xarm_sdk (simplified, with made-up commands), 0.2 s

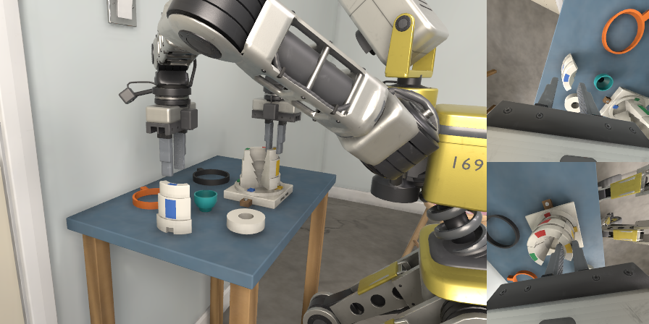R 322 -67 133, 0 0 -100, -100 7 0, 18. L 434 205 137, 0 -1 -100, 13 -99 1, 38. Base. Camera 45 754 333, 39 -88 -27, -91 -41 4
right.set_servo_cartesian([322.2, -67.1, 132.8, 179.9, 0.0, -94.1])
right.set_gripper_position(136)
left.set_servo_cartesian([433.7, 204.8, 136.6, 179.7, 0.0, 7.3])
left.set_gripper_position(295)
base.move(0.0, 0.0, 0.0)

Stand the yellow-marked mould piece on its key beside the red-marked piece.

right.set_servo_cartesian([322.3, -67.1, 125.4, 179.9, 0.0, -94.1])
right.set_gripper_position(0)
left.set_servo_cartesian([433.7, 204.7, 136.6, 179.7, 0.0, 7.3])
base.move(-0.2, 0.0, 0.0)
